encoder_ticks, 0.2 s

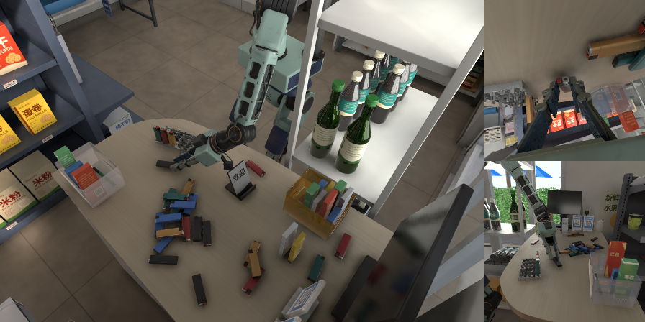R joints -48 54 -16 98 -58 46 -42, 575 127 28, 48 -60 -64, 78 62 0, 22. Torso joints 383. Base. Camera 874 769 866, -43 -47 -77, -74 67 0
1507,2662,1869,3168,1387,2567,1569,22,383,0,0,2048

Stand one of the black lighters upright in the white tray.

1519,2596,1860,3187,1396,2543,1596,14,383,0,0,2048
